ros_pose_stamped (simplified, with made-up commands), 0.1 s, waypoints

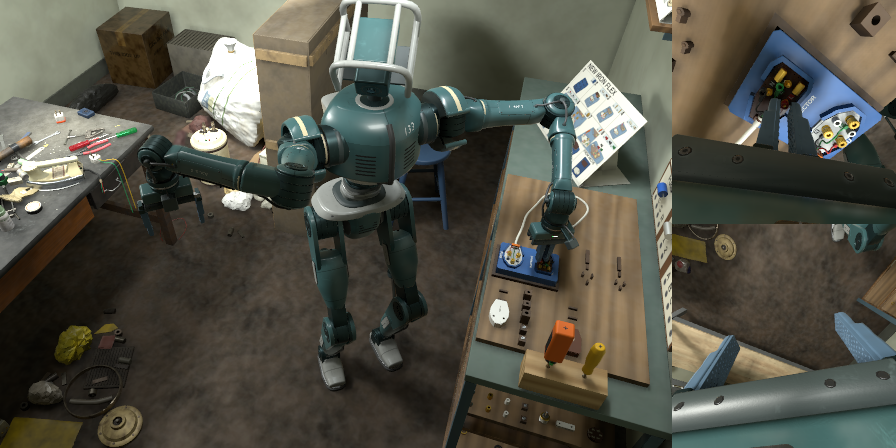R 164 -571 345, 0 0 -100, 0 100 0, 110. L 385 395 78, 1 1 -100, -29 -96 -1, 11. Base. Camera 1193 -546 1253, -68 25 -69, 35 94 0
right_pose: {position: {x: 0.1637, y: -0.5712, z: 0.3452}, orientation: {x: 0.000, y: -1.000, z: 0.000, w: 0.000}}
right_gripper: {position: 0.1100}
left_pose: {position: {x: 0.3845, y: 0.3952, z: 0.0781}, orientation: {x: -0.989, y: 0.147, z: -0.005, w: 0.005}}
left_gripper: {position: 0.0108}
base: {forward: 0.0000, left: 0.0000, turn_left: 0.000}

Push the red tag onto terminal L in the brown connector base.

right_pose: {position: {x: 0.1637, y: -0.5711, z: 0.3451}, orientation: {x: 0.000, y: -1.000, z: 0.000, w: 0.000}}
left_pose: {position: {x: 0.3852, y: 0.3956, z: 0.0814}, orientation: {x: -0.989, y: 0.146, z: -0.007, w: 0.003}}
base: {forward: 0.0005, left: -0.0005, turn_left: 0.000}
